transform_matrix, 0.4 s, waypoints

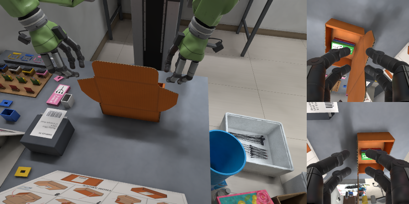R 589 -161 237, -1 31 -95, -100 -1 1, 26, tips 19 -21 147, 18 21 147, -18 21 147, -18 -21 146. L 559 151 244, 5 -29 -96, 96 27 -3, 26, tips 18 21 147, 18 -21 147, -18 -21 147, -18 21 147. Base. Camera 982 140 634, -61 -7 -79, -15 99 3
right matrix: 0.002 -1.000 -0.014 0.589 -0.950 -0.006 0.313 -0.161 -0.313 0.013 -0.950 0.237; gripper: 0.026; thumb: 0.019 -0.021 0.147; index: 0.018 0.021 0.147; middle: -0.018 0.021 0.147; ring: -0.018 -0.021 0.146
left matrix: -0.262 0.964 0.050 0.559 0.920 0.265 -0.289 0.151 -0.292 -0.029 -0.956 0.244; gripper: 0.026; thumb: 0.018 0.021 0.147; index: 0.018 -0.021 0.147; middle: -0.018 -0.021 0.147; ring: -0.018 0.021 0.147
base: 0.000 0.000 0.000

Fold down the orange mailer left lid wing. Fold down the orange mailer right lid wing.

right matrix: -0.002 -1.000 0.000 0.588 -0.950 0.002 0.313 -0.160 -0.313 0.001 -0.950 0.238; ring: -0.018 -0.021 0.147
left matrix: -0.005 1.000 0.003 0.587 0.952 0.005 -0.305 0.169 -0.305 0.002 -0.952 0.238
